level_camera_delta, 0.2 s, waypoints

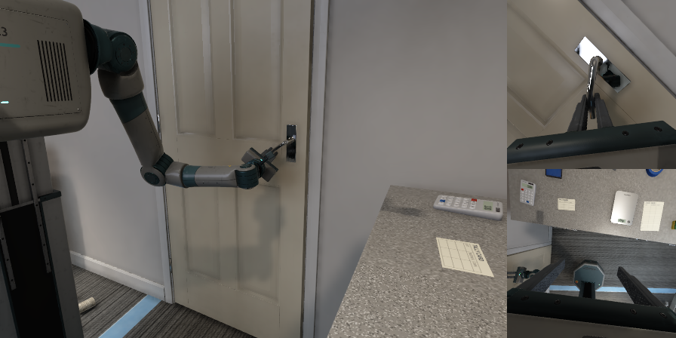R 51 -203 477, 0 100 0, -48 0 -88, 128. L 73 258 1256, 37 -12 92, 76 61 -23, 16. Camera 465, 0 25 97, 100 1 0

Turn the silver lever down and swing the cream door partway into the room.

R500500499500500500500 L464495452505511507484
